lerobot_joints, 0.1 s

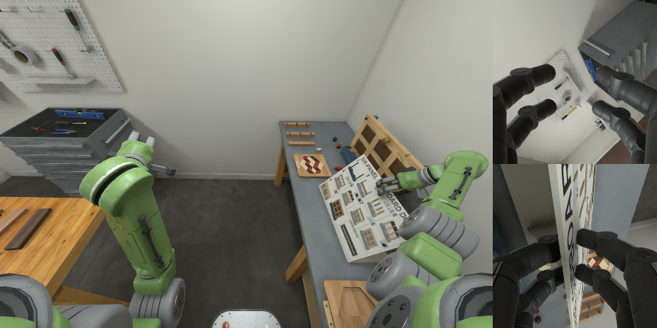R joints 50 48 28 23 71 -126 -87, 547 -580 242, 30 32 -90, 0 94 33, 0, tips 18 -7 146, 18 8 146, -18 6 146, -18 -9 147. L joints 1 -24 73 115 18 -122 13, 488 303 520, 82 41 -39, -55 39 -74, 34, tips 18 25 146, 18 -25 146, -18 -25 147, -18 25 147. Torso joints 848. Base. Head 0 45. Camera 114 -2 837, 71 0 -71, 0 -100 0
{"right_j1.pos": 49.8, "right_j2.pos": 47.9, "right_j3.pos": 28.3, "right_j4.pos": 23.3, "right_j5.pos": 70.8, "right_j6.pos": -126.2, "right_j7.pos": -87.4, "right_grip.pos": 0, "right_thumb_x.pos": 18.0, "right_thumb_y.pos": -7.2, "right_thumb_z.pos": 146.2, "right_index_x.pos": 18.4, "right_index_y.pos": 8.2, "right_index_z.pos": 146.4, "right_middle_x.pos": -18.4, "right_middle_y.pos": 6.1, "right_middle_z.pos": 145.8, "right_ring_x.pos": -18.4, "right_ring_y.pos": -9.0, "right_ring_z.pos": 146.5, "left_j1.pos": 1.0, "left_j2.pos": -24.3, "left_j3.pos": 72.9, "left_j4.pos": 115.4, "left_j5.pos": 18.3, "left_j6.pos": -122.3, "left_j7.pos": 12.6, "left_grip.pos": 27, "left_thumb_x.pos": 18.4, "left_thumb_y.pos": 25.3, "left_thumb_z.pos": 146.4, "left_index_x.pos": 18.4, "left_index_y.pos": -25.0, "left_index_z.pos": 146.2, "left_middle_x.pos": -18.4, "left_middle_y.pos": -25.4, "left_middle_z.pos": 146.6, "left_ring_x.pos": -18.4, "left_ring_y.pos": 25.2, "left_ring_z.pos": 146.5, "t1.pos": 847.5, "forward.pos": 0.0, "left.pos": 0.0, "turn_left.pos": 0.0, "pan.pos": -0.1, "tilt.pos": 45.0}

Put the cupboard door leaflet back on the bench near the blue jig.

{"right_j1.pos": 49.6, "right_j2.pos": 47.7, "right_j3.pos": 28.4, "right_j4.pos": 23.4, "right_j5.pos": 70.7, "right_j6.pos": -126.2, "right_j7.pos": -87.4, "right_grip.pos": 1, "right_thumb_x.pos": 18.0, "right_thumb_y.pos": -8.7, "right_thumb_z.pos": 145.4, "right_index_x.pos": 18.4, "right_index_y.pos": 9.8, "right_index_z.pos": 146.2, "right_middle_x.pos": -18.4, "right_middle_y.pos": 7.8, "right_middle_z.pos": 145.6, "right_ring_x.pos": -18.4, "right_ring_y.pos": -10.5, "right_ring_z.pos": 145.7, "left_j1.pos": 1.1, "left_j2.pos": -24.3, "left_j3.pos": 72.9, "left_j4.pos": 115.3, "left_j5.pos": 18.4, "left_j6.pos": -122.2, "left_j7.pos": 12.5, "left_grip.pos": 27, "left_thumb_x.pos": 18.4, "left_thumb_y.pos": 25.2, "left_thumb_z.pos": 146.4, "left_index_x.pos": 18.4, "left_index_y.pos": -25.1, "left_index_z.pos": 146.1, "left_middle_x.pos": -18.4, "left_middle_y.pos": -25.8, "left_middle_z.pos": 147.0, "left_ring_x.pos": -18.4, "left_ring_y.pos": 25.7, "left_ring_z.pos": 146.3, "t1.pos": 847.5, "forward.pos": 0.0, "left.pos": -0.1, "turn_left.pos": 0.0, "pan.pos": 0.0, "tilt.pos": 45.0}
